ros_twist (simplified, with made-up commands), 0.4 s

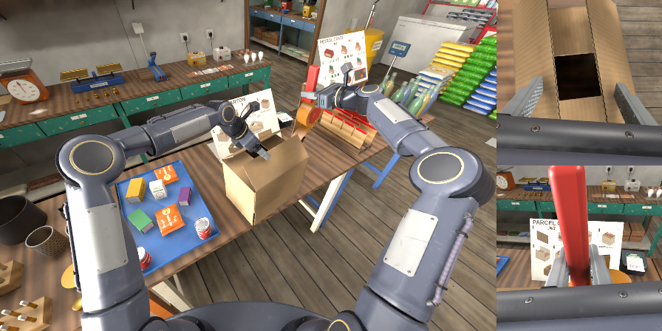R 773 -218 1257, 76 60 -25, 64 -77 7, 22. L 615 -41 1123, 28 -54 -79, -89 -46 0, 90. Base. Head 0 45. Camera 56 -1 1594, 71 0 -71, 0 -100 0

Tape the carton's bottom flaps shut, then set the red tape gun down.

right_twist: {linear: {x: -0.014, y: 0.020, z: -0.126}, angular: {x: 0.01, y: 0.00, z: -0.02}}
right_gripper: {position: 0.000}
left_twist: {linear: {x: 0.000, y: -0.001, z: -0.106}, angular: {x: 0.00, y: 0.00, z: 0.00}}
left_gripper: {position: 0.090}
cmd_vel: {linear: {x: 0.000, y: 0.000}, angular: {z: 0.000}}
head: {pan: 0.00, tilt: 0.00}
